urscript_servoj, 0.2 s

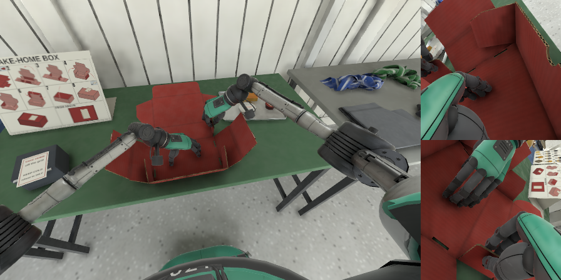R joints 58 31 -54 66 88 -65 -79, 589 -129 77, 25 1 -97, -3 100 1, 0, tips 13 41 124, 21 53 125, 1 53 124, -10 41 58, -21 40 52. L joints 46 27 -59 84 70 -56 -39, 479 3 16, 2 -3 -100, -22 98 -3, 96, tips 16 9 123, 21 -102 125, 5 -101 125, -13 -103 122, -28 -102 104. Torso joints 289. Base. Head -11 46. Camera 110 -15 560, 63 -14 -77, -20 -98 2
servoj([1.0049, 0.5443, -0.9373, 1.1531, 1.5351, -1.1329, -1.3771]) # right
rq_move(255) # right
set_thumb([0.013, 0.041, 0.124]) # right
set_index([0.021, 0.053, 0.125]) # right
set_middle([0.001, 0.053, 0.124]) # right
set_ring([-0.010, 0.041, 0.058]) # right
set_little([-0.021, 0.040, 0.052]) # right
servoj([0.7958, 0.4673, -1.0281, 1.4628, 1.2303, -0.9838, -0.6884]) # left
rq_move(1) # left
set_thumb([0.016, 0.009, 0.123]) # left
set_index([0.021, -0.102, 0.125]) # left
set_middle([0.005, -0.101, 0.125]) # left
set_ring([-0.013, -0.103, 0.122]) # left
set_little([-0.028, -0.102, 0.104]) # left
set_torso([0.289])
set_base([0.000, 0.000, 0.0000])
set_head([-0.1994, 0.8000])

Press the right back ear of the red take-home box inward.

servoj([0.9660, 0.6050, -0.9347, 1.2781, 1.5154, -1.1107, -1.3093]) # right
set_thumb([0.019, 0.070, 0.109]) # right
set_index([0.020, 0.039, 0.118]) # right
set_middle([0.005, 0.039, 0.117]) # right
set_ring([-0.010, 0.042, 0.056]) # right
set_little([-0.021, 0.041, 0.051]) # right
servoj([0.7917, 0.4473, -1.0457, 1.4157, 1.2176, -0.9817, -0.6936]) # left
rq_move(5) # left
set_thumb([0.017, 0.005, 0.124]) # left
set_index([0.021, -0.103, 0.126]) # left
set_middle([0.002, -0.110, 0.125]) # left
set_base([0.000, 0.000, -0.0005])
